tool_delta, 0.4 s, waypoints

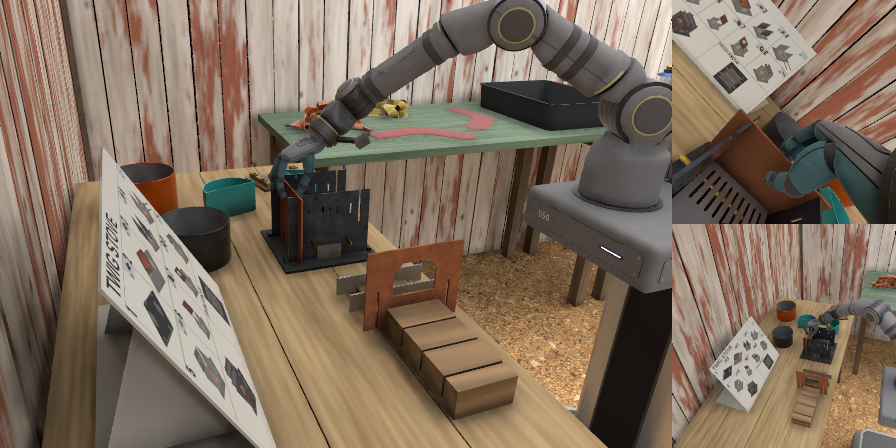R -77 375 981, -16 98 -9, -90 -18 -40, 17, tips 13 25 104, 18 55 105, 4 54 105. Base. Camera 497, 1 41 91, 100 -3 0

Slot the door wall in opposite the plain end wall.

R501509453500500500499t499500501i500499500m500500501 B500500500
